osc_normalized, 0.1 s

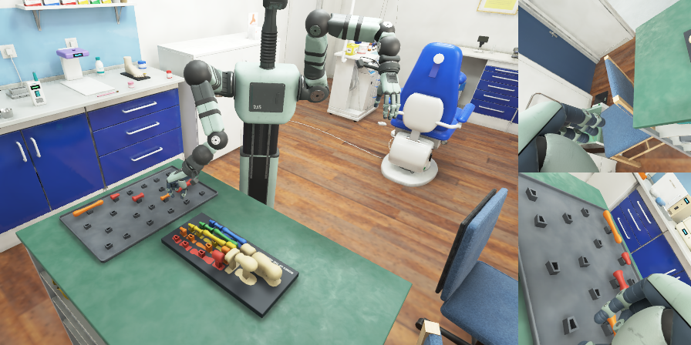R 470 -328 91, 1 -1 -100, -21 -98 1, 12, tips 13 22 104, 13 57 105, 5 36 62, -8 34 55. L 436 353 428, 0 0 -100, -100 0 0, 81, tips 13 10 103, 18 -89 104, 3 -89 105, -11 -90 102. Base. Camera 1403 -106 796, -84 6 -54, 4 100 5

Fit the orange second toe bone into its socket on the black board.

[-0.062, -0.053, 0.000, 0.010, -0.010, -0.108, 0.69, 0.000, 0.000, 0.000, 0.000, 0.000, 0.000, 0.000, 0.000, 0.000, 0.000, 0.000, 0.000, 0.000, 0.000, 0.000, 0.000, 0.000, 0.000, -1.00, 0.000, 0.000, 0.000, 0.000, 0.000, 0.000, 0.000, 0.000, 0.000, 0.000, 0.000, 0.000, 0.000, 0.000, 0.000]
